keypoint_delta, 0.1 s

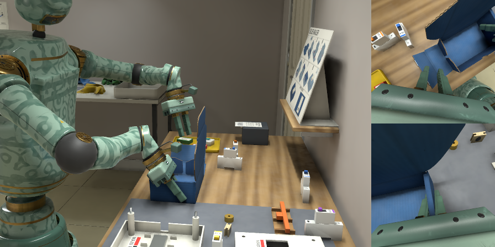R -6 512 1121, 59 80 -10, -16 -1 -99, 9. L 0 400 1412, 25 93 -27, -79 4 -61, 22. Base. Camera 533, 0 25 97, 100 -1 0

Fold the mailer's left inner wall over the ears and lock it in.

R498512499507494494508493503 L497506508531492498517491500 B500500500
